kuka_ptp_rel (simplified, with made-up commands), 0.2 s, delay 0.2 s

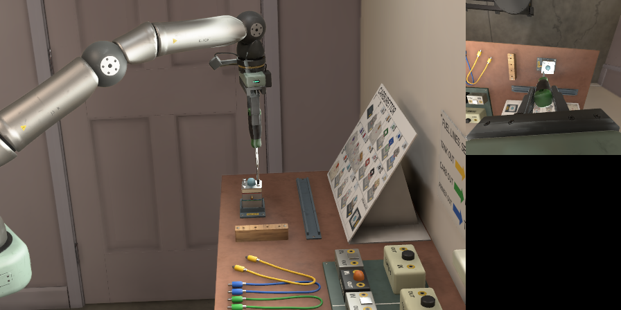R joints 4 56 -8 35 7 89 18, 734 -73 257, 1 0 -100, 44 90 1, 33. Torso joints 579. Base. Camera -308 -1557 845, 51 78 -35, 82 -56 -5

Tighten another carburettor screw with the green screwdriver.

PTP_REL {A1 -0.92, A2 0.64, A3 -3.30, A4 -0.88, A5 2.83, A6 0.71, A7 24.16}
GRIP(27.0)
